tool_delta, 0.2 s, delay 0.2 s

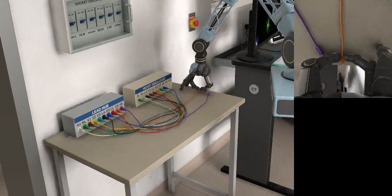R 258 787 1971, -2 100 9, -81 -7 59, 5, tips 0 -16 157, 30 104 172, 0 12 159, -30 103 173. Base. Camera 799, -2 38 92, 100 6 0

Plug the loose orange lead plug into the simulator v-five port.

R512513458493506459495t500513493i500491504m500479488r500494503 B500500500
